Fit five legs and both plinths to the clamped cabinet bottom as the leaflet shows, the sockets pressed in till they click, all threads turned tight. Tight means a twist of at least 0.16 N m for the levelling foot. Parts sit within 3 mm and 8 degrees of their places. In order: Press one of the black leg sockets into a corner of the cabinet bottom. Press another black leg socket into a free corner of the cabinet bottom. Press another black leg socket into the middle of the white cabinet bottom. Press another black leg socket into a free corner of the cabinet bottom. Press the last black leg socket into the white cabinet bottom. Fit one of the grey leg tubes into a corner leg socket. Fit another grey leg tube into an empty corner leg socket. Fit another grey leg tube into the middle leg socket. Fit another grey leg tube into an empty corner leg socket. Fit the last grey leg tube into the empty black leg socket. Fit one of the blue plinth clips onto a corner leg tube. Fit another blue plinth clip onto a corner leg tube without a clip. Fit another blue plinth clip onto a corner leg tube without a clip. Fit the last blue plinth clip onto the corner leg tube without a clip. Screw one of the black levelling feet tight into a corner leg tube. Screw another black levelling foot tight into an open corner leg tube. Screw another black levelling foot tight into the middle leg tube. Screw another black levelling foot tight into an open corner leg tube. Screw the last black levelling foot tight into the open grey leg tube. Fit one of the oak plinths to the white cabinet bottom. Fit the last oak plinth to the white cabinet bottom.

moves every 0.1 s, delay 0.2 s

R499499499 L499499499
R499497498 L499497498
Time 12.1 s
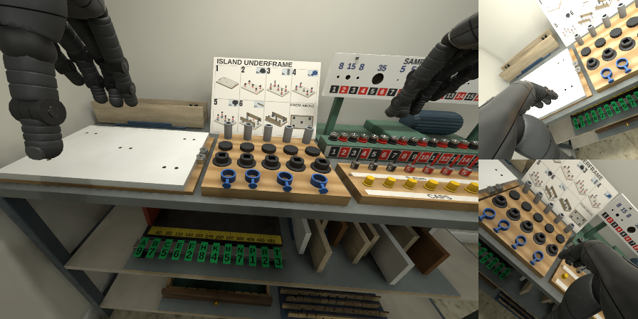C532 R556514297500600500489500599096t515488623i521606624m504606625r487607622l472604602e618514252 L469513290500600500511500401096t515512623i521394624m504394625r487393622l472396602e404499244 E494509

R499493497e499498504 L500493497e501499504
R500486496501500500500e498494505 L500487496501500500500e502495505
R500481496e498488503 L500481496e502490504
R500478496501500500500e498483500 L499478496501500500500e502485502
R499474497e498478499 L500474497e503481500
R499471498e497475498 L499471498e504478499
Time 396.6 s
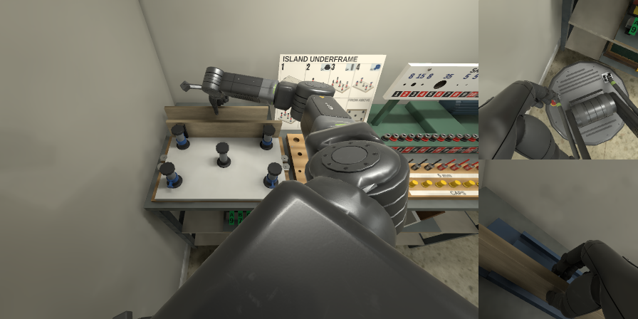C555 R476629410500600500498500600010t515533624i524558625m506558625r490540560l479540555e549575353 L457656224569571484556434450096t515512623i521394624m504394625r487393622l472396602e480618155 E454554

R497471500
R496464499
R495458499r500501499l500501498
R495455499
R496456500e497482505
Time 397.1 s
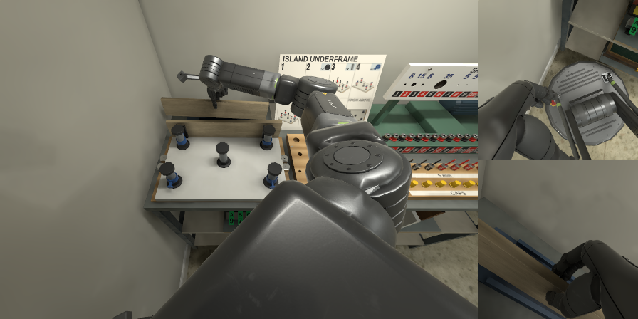C555 R476619410500600500498500600010t515532624i524558625m506558626r490541557l479541552e549572353 L457656224569571484556434450096t515512623i521394624m504394625r487393622l472396602e480618155 E454554

R497459499r499501499
R499466498
R499473496
R500480493
R500485490
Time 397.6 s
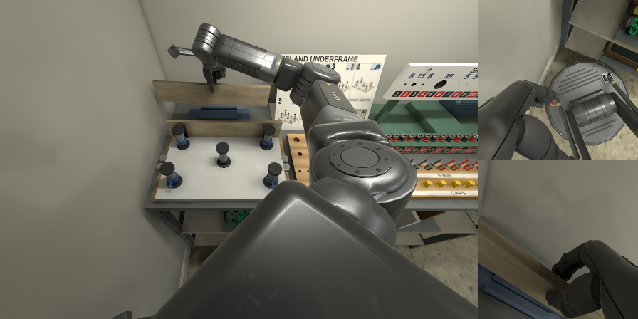C555 R475601410500600500498500600010t515532624i524558625m506558626r490542556l478542551e548565355 L457656224569571484556434450096t515512623i521394624m504394625r487393622l472396602e480618155 E454554

R499490486
R499493483
R500496477
R502497471
R505498467
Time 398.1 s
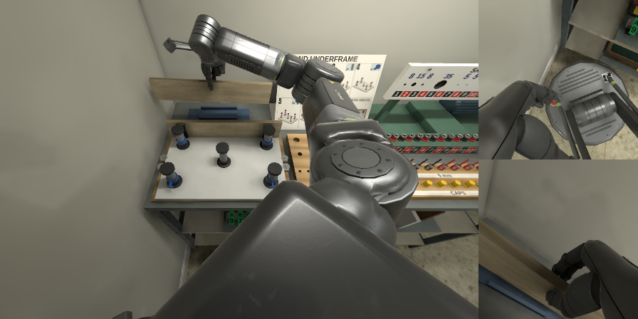C555 R475596404500600500498500600010t515532624i524558625m506558626r490542556l478542551e549564355 L457656224569571484556434450096t515512623i521394624m504394625r487393622l472396602e480618155 E454554

R508498467
R508499472
R507498479
R503498489
R501498496499500500500
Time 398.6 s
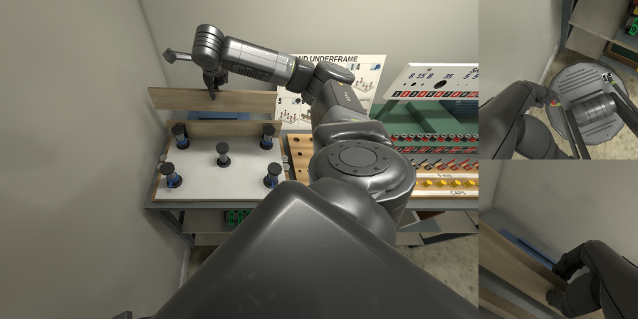C555 R478596390500600501498499600010t515532624i524558625m506558626r490542556l478542551e555564354 L457656224569571484556434450096t515512623i521394624m504394625r487393622l472396602e480618155 E454554

hold
hold
B499500500
B492497500
B478491500
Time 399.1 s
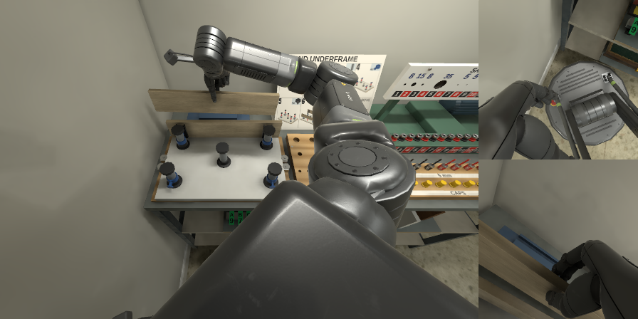C555 R479596388500600500498500600010t515532624i524558625m506558626r490542556l478542551e557564354 L457656224569571484556434450096t515512623i521394624m504394625r487393622l472396602e480618155 E454554

Rt502525491m499486493r500501500 B464485500
B455482500
B453482500
B458483500
B470488500
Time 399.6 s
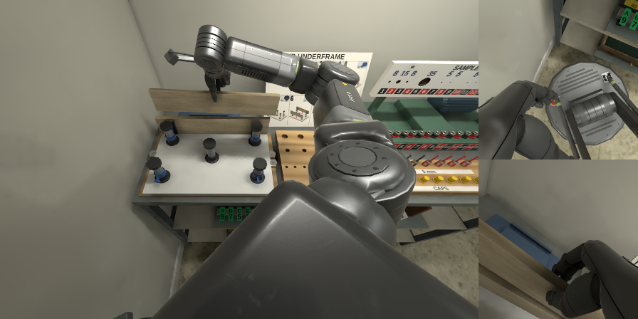C555 R480596387500600500498500600010t515532625i524558625m505557626r490542556l478542551e555564354 L458656223569571484556434450096t515512623i521394624m504394625r487393622l472396602e479618155 E454554

B486494500
hold
hold
hold
hold
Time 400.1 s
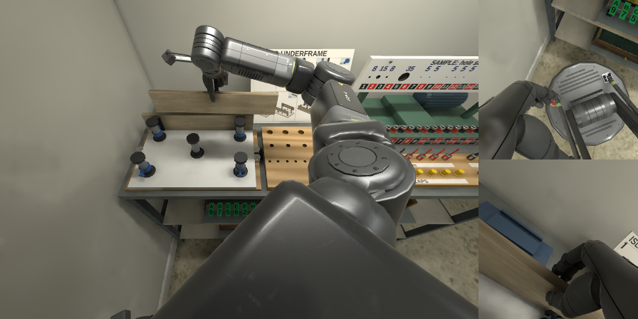C555 R478596388500600500498500600010t515532625i524558625m505557625r490543556l478542551e555564354 L456656224569571484556434450096t515512623i521394624m504394625r487393622l472396602e479619156 E454554

hold
hold
hold
hold
hold
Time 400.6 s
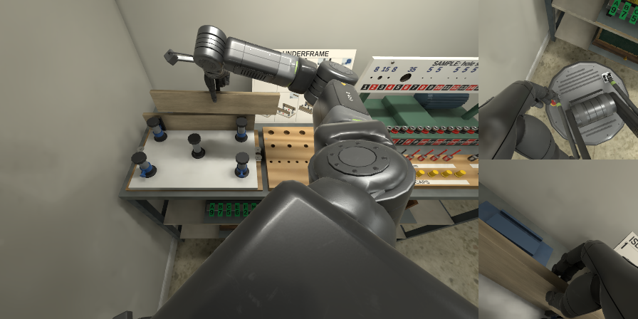C555 R479596388499600500498500600010t515532625i524558625m505557625r490543556l478542551e556564354 L457656224568571484556434450096t515512623i521394624m504394625r487393622l472396602e480618155 E454554

Rt501526490
R499498499
R498498493
R495498486
R492497476
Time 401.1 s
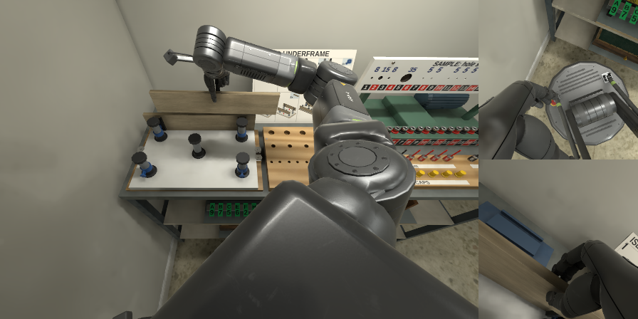C555 R479596388500600500498500600010t515532625i524558625m505557625r490543556l478542551e557564354 L457656224569571484556434450096t515512623i521394624m504394625r487393622l472396602e480618155 E454554

R490497468
R488498458
R486498451
R485498447e478498505
R484498444e474488507
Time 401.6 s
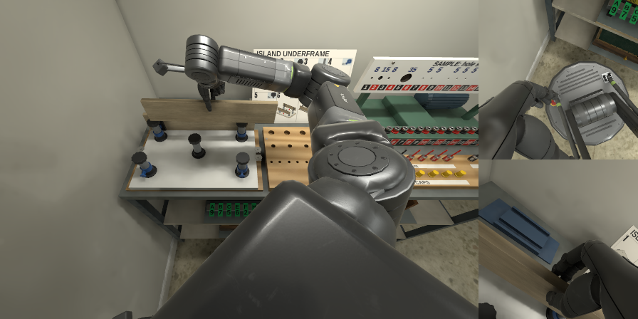C555 R475596373499600500498500600010t515532625i524558625m505557625r490543556l478542551e553566354 L457656224569571484556434450096t515512623i521394624m504394625r487393622l472396602e480618155 E454554

R483498444e469478508
R483498443e465469508
R484498445e460461506
R486498448e457461502
R488498455e458468498
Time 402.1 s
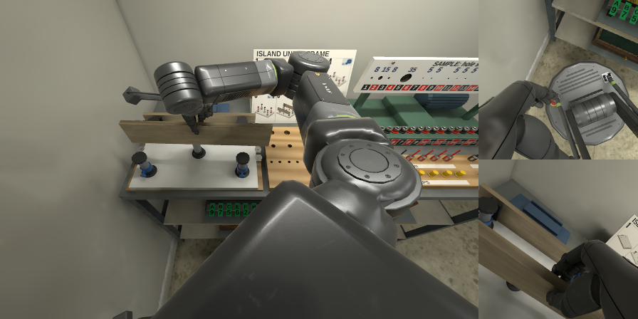C555 R468596346499600500498500600010t515532625i524558625m505557625r490543556l478542551e540560357 L457656224568571484556434450096t515512623i521394624m504394625r487393622l472396602e480618155 E454554

R489498462e463473496
R491499471e469478494
R493499478e477481495
R495502485e484486496
R497506489e487492496
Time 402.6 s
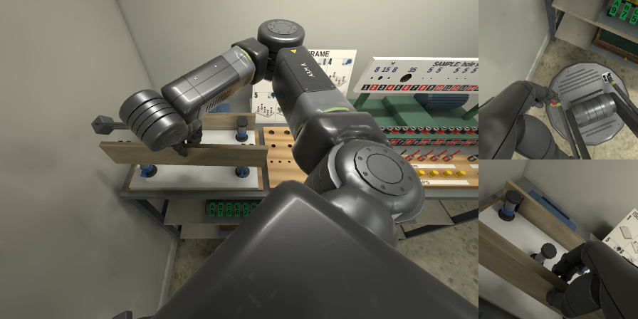C555 R464596327499600500498500600010t515532625i524558625m505557625r490543556l478542551e521545357 L457656224569571484556434450096t515512623i521394624m504394625r487393622l472396602e481618155 E454554

R497512491e488494496
R497517492e488493496
R497521495e489493496
R498525496e488497496
R499524498e490497496
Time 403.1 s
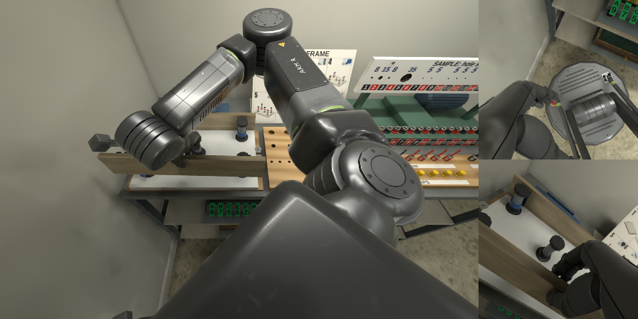C555 R463601322500600500498500600010t515532625i524558625m505557625r490543556l478542551e514540354 L457656224569571484556434450096t515512623i521394624m504394625r487393622l472396602e481618155 E454554

R499519499e492499497
R500512500e496502499
R500503500e499501499
hold
hold
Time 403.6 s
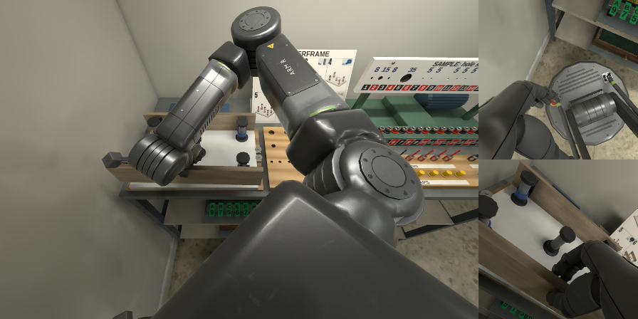C555 R462612321500600500498500600010t515532625i524558625m505557625r490543556l478542551e510540353 L457657224569571484556434450096t515512623i521394624m504394625r487393622l472396602e481618155 E454554

hold
Rt501525490m501486492
hold
hold
Rm498488493
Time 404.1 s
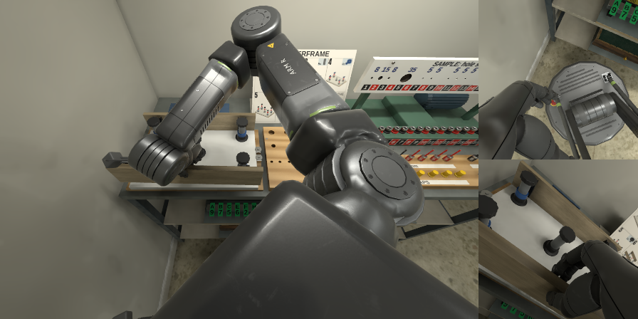C555 R462611321500600500498500600010t515532625i524558625m507557625r490543556l478542551e510540353 L457656224569571484556434450096t515512623i521394624m504394625r487393622l472396602e481618155 E454554

R500498501
hold
Rt503525490i498490496m497486493
hold
hold
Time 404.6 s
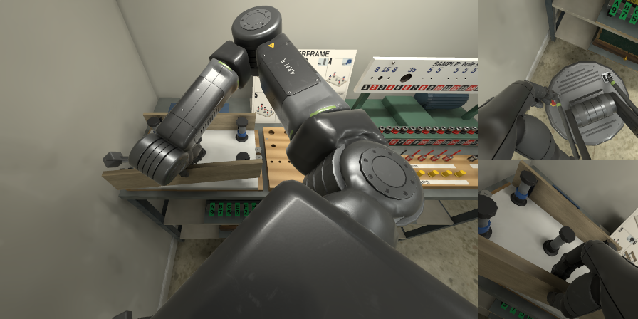C555 R463611321500600500498500600010t513532624i524557625m508558625r490543556l478542551e510540353 L457656224569571484556434450096t515512623i521394624m504394625r487393622l472396602e481618155 E454554

Rt504525490m499485492
hold
hold
hold
hold
